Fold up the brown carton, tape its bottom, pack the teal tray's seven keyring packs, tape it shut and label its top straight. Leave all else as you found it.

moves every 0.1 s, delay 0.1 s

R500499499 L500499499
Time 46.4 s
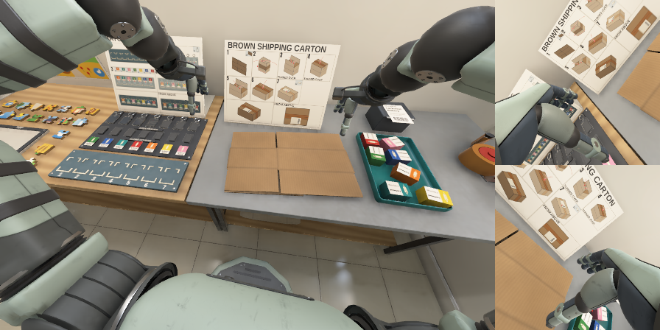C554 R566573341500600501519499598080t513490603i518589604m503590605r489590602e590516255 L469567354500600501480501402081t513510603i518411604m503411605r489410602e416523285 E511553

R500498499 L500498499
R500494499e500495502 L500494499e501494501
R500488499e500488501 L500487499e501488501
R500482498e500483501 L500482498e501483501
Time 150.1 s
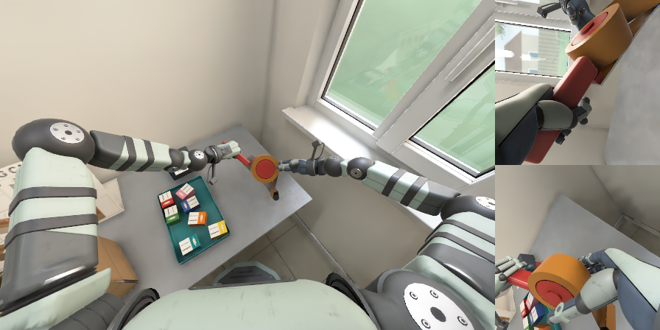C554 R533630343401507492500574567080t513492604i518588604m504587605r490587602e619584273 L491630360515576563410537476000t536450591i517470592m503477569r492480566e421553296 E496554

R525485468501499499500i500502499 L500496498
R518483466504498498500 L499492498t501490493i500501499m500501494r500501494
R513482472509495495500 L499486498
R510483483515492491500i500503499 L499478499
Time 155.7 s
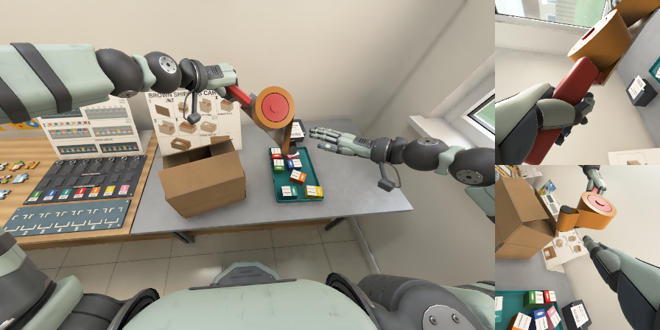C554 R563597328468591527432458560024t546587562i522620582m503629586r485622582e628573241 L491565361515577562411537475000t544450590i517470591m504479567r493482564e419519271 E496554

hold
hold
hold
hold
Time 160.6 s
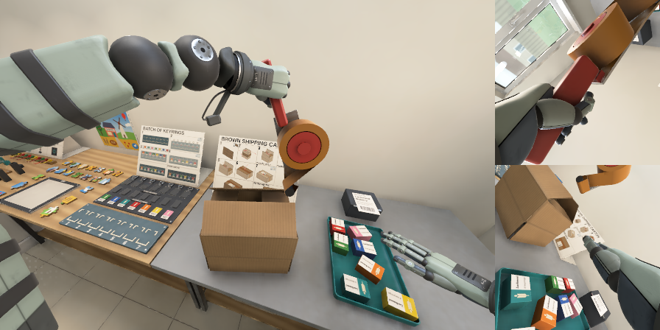C533 R595605296480591537458458580024t546587562i522620582m503629586r485622582e624581191 L520515352532520593406494533000t544450589i517470591m504478568r493482565e427518275 E517532

hold
hold
R478490503500497500500 L498499499500500500500t504488490
R458482507501495500500 Li500501499
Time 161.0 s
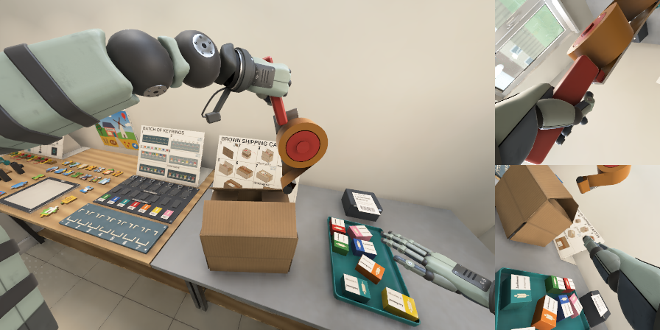C533 R594605296480591537458458580024t546587562i522620582m503629586r485622582e624581191 L520514352531519593406493533000t545450589i517470591m504478568r493482565e427518274 E517532

R450479508501494500500
R451479508501494500500 Lt500488491
R451479508501494500500 Lt500488491
R451479508501494500500
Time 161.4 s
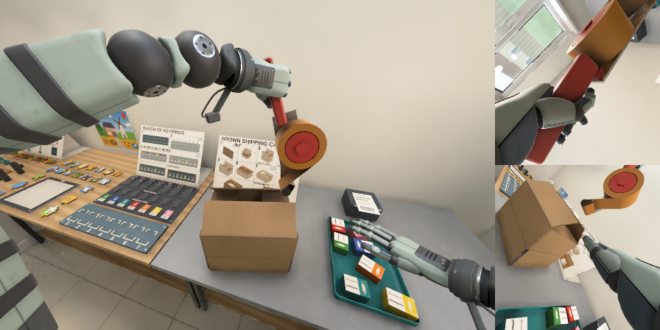C533 R573596300476590536450457575024t546587562i522620582m503629586r485622582e627578203 L520515352531519593406492533000t550449586i517471591m504478568r493482566e427518274 E517532

R451482509501495500500
R450485509
R449489510
R448493511500501500500e485481556
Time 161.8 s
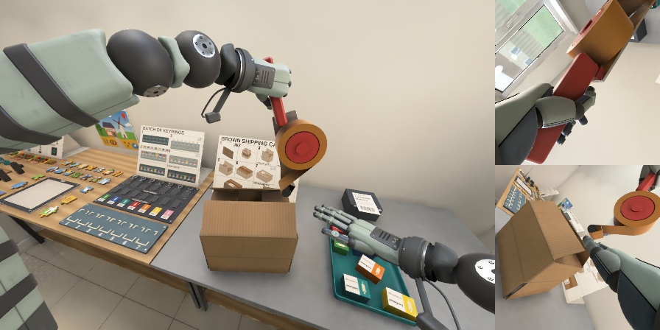C533 R551589305474590535446456572024t546587562i522620582m503629586r485622582e627571222 L520515352531519593406492533000t552449585i517471591m504478568r493482566e427518274 E517532

R448496512500502500500
R448496512501503500500
R448495511501503500500
R448495511501502500500 L499498498
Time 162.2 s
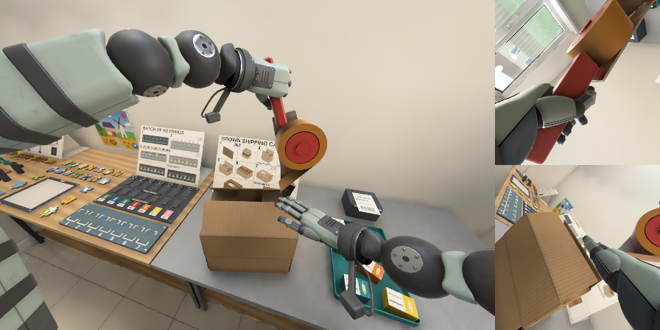C533 R529587310475590536449456574024t546587562i522620582m503629586r485622582e618561246 L520515352531519593406492533000t552448585i517471591m504478568r494482566e427518274 E517532

R449496513500502500500e455479545 L502499498e502501505
R450497515500502500500e452484540 L506501498499500501500e504501508
R453498521501502500500e453489534 L516505499500500503500e512501512
R456499526e455495529 L525508498500500504500e519500514
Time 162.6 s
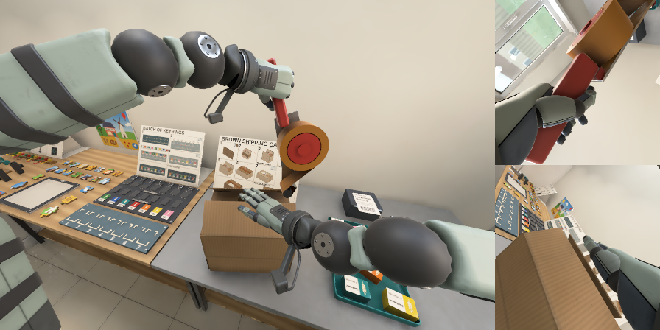C533 R507586317477590536451457576024t546587562i522620582m503629586r485622582e599551265 L522515352530519593406490533000t552448585i517471591m504478568r494482566e429518275 E517532

R458500529e457500525 L532511498500500506500e527497511
R459501530e458503522 L534511498501500506500e532495507
R459501530501501501500e457505519 L535511497501500506500e534495504
R459500530e456506516 L534511497501499506500e536497503
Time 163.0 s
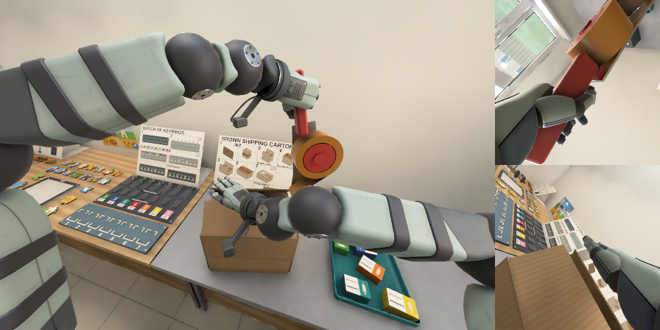C533 R488586331477590537452457576024t546587562i522620582m503629586r485622582e579550276 L536521352529520594407481532000t552448585i517471591m504478568r494482566e439517279 E517532

R460502530e457507513 L533511497501499506500e536499504
R464505527e460508510 L530510497501500506500
R475512519501500500500e472511508 L521507498500500504500
R486519511 L513504498500500502500
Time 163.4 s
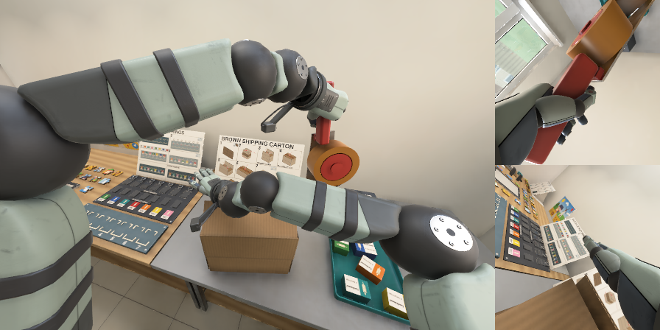C533 R472588343477590537453457577024t546587562i522620582m503629586r485622582e560552282 L549526351526521594409472531000t552448585i517471591m504478568r494482566e454516279 E517532

R494524504 L510505497500500503500
R498526500501500501500 L512510497499500504500
R501526499501500501500 L517519498499500507500
R502524499502500501500t499500500 L522526498500500509500
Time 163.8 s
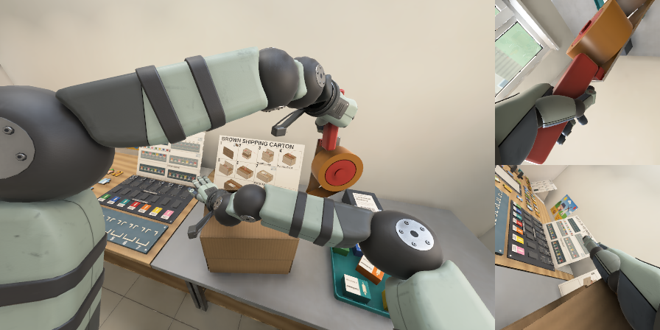C533 R469599346477590538453456576024t546587562i522620582m503629586r485622582e556557284 L554530351524523594411467531000t552448585i517471591m504478568r494482566e460516279 E517532

R502522499502498501500 L522531498500500510500
R501519499501494501500 L520536498500500509500
R500515498500490501500t501500500e516515502 L516542499500500508500
R501511498500488501500 L512543499499500507500
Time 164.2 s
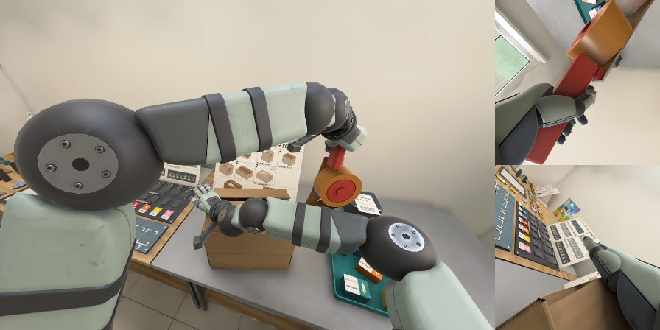C533 R468607346473588538448453571024t546587562i522620582m503629586r485622582e560563286 L564548351521525595418452531000t552448585i517471591m504478568r494482565e473519281 E517532

R501508499500491500500 L506527499499500505500
R500505500500496500500 L501509499
R499503499
hold
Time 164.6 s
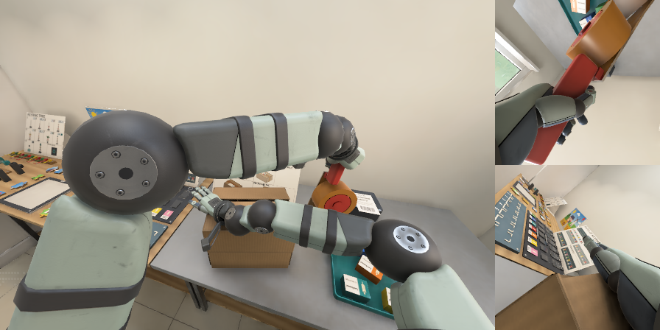C533 R468608346470588537443452567024t546587562i522620582m503629586r485622582e562565286 L566556351519526595420449531000t552448585i517471591m504478568r494482565e476521281 E517532

L499498499
hold
Rt500500501 L500498499
L500498499
hold
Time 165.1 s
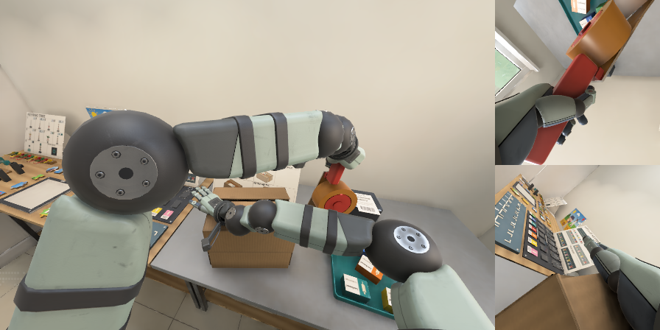C533 R468608345470588537443452567024t547587562i522620582m503629586r485622582e562565286 L566555351519526595420449531000t552448585i517471591m504478568r494482565e476521281 E517532

Rt500499500
Rt501500500
Rt500500499
Ri500498502
Rt502499500i499485510m500492507r500497502
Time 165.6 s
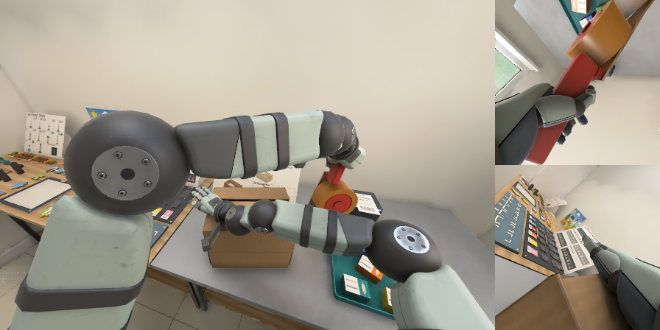C533 R468608345470588537443452567024t546587562i522620582m503629586r485622582e562565286 L566555351519526595420449531000t552448585i517471591m504478568r494482565e477521281 E517532

Rt504498501i498465513m500471515r501482511
Rt504496503i498457506m501453511r503461513
Rt503496504i498465497m501455501r503455504
Rt505495503i499482495r502464495
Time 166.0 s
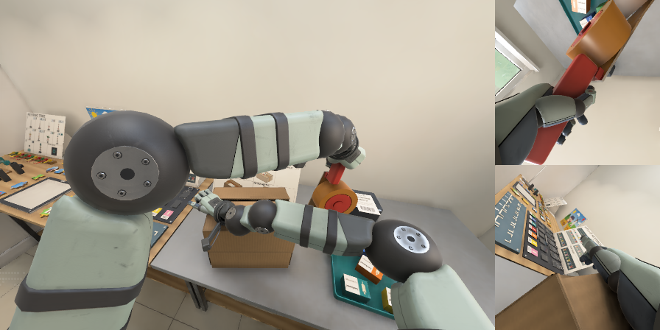C533 R468608345470588537443452567000t550585564i520580594m504591600r488593596e562565286 L566555351519526595420449531000t552448585i517471591m504478568r494482565e477521281 E517532

Rt503497503i500493497r501481493
Rt503497501i500497498m500495497
Rt503498501
Rt502498501
R501507500497498498500t502498500 L497501502
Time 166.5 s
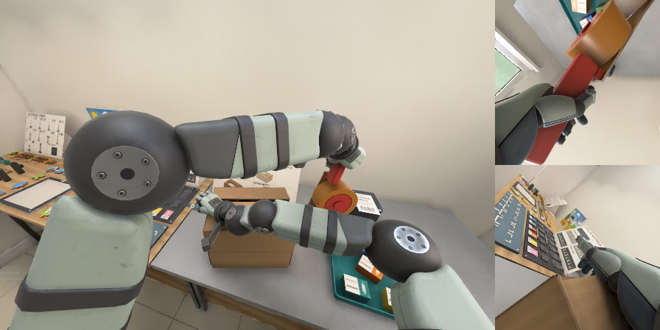C533 R468608345470588537443452567000t554581567i519568588m504571594r489566589e562565286 L566555351519526595420449531000t552448585i517471591m504478568r494482565e477521281 E517532

R503515501493495494500t501499500 L492504507499499500500
R503518502492495493500 L486507511499498503500
R502516501 L480508512500498509500e499502504
R502511500 L478505509500499516500t496490494
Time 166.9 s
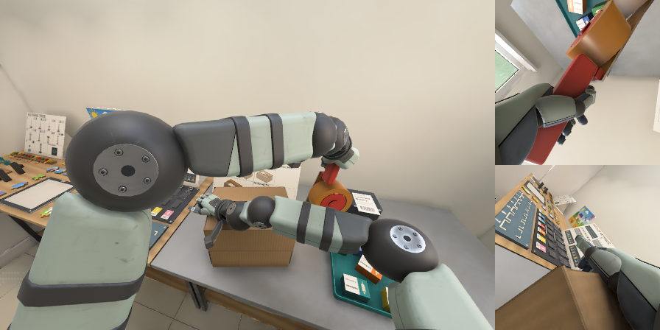C533 R469611346474592529437461567000t555579567i519568588m504571593r489566589e560564287 L563557354518527595420448530000t552448585i517471591m504478568r494482565e476521282 E517532

Rt499500500 L479501503499499520500t495491495
Rt499501500 L484499499499499518500t493492497m500500495
L491499499m500500495
hold
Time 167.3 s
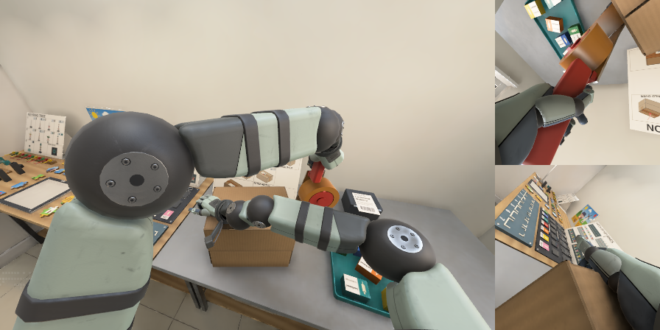C532 R469612346474593528437462568000t555580567i519568588m504571593r489566589e559565287 L555559356509529595435430528000t549444585i517469591m504479567r493483564e478521279 E517532

Li500503498r500500495
Rt499500500r499500501
hold
L497497500500501505500
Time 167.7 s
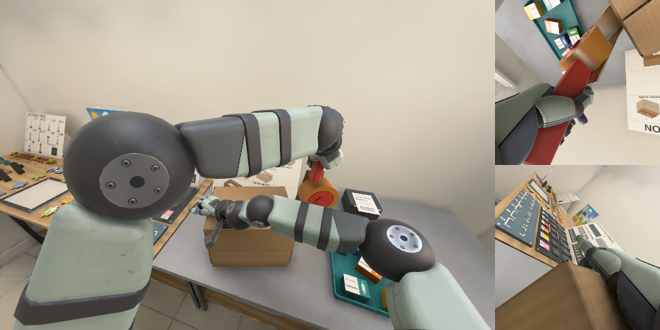C533 R469612346474593528437462568000t554580567i519568588m504571593r489566589e559564287 L555559356509530595434431528000t549445585i517469591m504479566r493483564e478521279 E517532

L497491500500502505500
L497485500500502505500
Rr501499499 L496481500
L497480500
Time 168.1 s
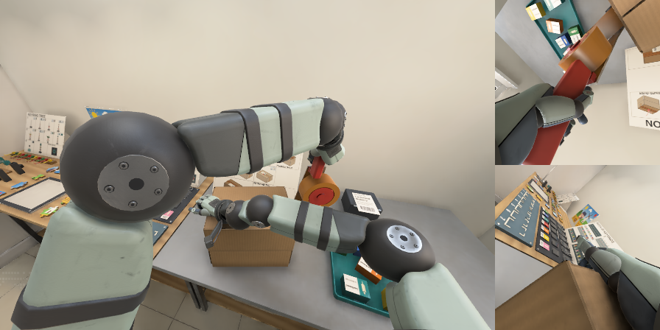C533 R469612346474593527437462568000t554581567i519568588m504571593r488566590e559564287 L555554357510529595435430529000t549445585i517470591m504479566r493483563e478520279 E517532

L497480500
L495480499499501502500
Rt501500501 L490481499499501498500
L485482500499501493500
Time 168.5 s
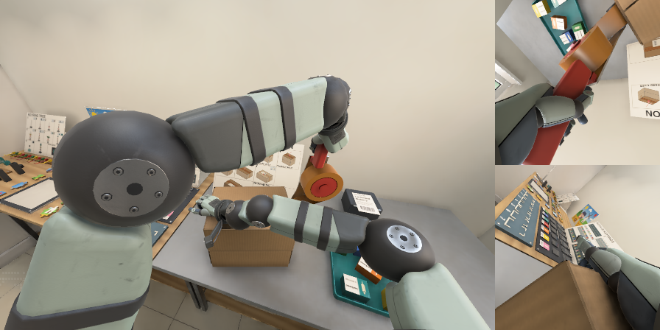C533 R469612346475593527437463568000t554580567i519568588m504571593r489566589e559564287 L554545357512529595432433529000t549445585i517470591m504479566r493483563e477519277 E517532

L483483500500500489500
Rt499500500 L475486501500500486500
Rt497501500 L465492500499501483500e443495510
Rr499500500 L457496500499501482500t494491496r501501494e434501511
